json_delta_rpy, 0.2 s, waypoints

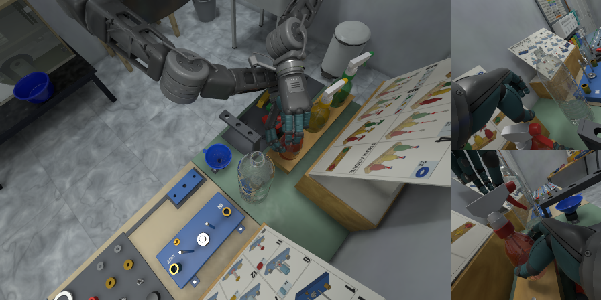R 596 -65 83, 89 -18 -42, -19 -98 0, 62, tips 15 7 124, 21 84 126, 3 85 126, -13 83 122. L 598 -123 226, 35 -31 -89, -67 58 -47, 39, tips 14 -21 124, 23 -75 125, 7 -76 125, -10 -41 66. Base. Camera 693 -392 710, -34 24 -91, 73 68 -9

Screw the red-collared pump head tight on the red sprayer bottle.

{"right": {"position": {"x": 1.2, "y": -0.1, "z": -0.4}, "rotation": {"roll": -0.1, "pitch": 0.0, "yaw": 0.0}, "grip": 0.49, "thumb": {"thumb_x": -0.7, "thumb_y": 25.1, "thumb_z": -2.9}, "index": {"index_x": -0.4, "index_y": -14.7, "index_z": -1.2}, "middle": {"middle_x": 0.3, "middle_y": -7.8, "middle_z": -1.1}, "ring": {"ring_x": 0.3, "ring_y": -3.0, "ring_z": -0.2}}, "left": {"position": {"x": -15.9, "y": 33.6, "z": -0.4}, "rotation": {"roll": 0.0, "pitch": 0.0, "yaw": 0.3}, "grip": 0.43, "thumb": {"thumb_x": 2.0, "thumb_y": 2.6, "thumb_z": 1.0}, "index": {"index_x": 0.3, "index_y": -0.2, "index_z": 0.2}, "middle": {"middle_x": 0.0, "middle_y": -0.3, "middle_z": 0.0}, "ring": {"ring_x": 0.0, "ring_y": 0.2, "ring_z": -0.2}}, "base": {"forward": 0.0, "left": 0.2, "turn_left": 0.0}}
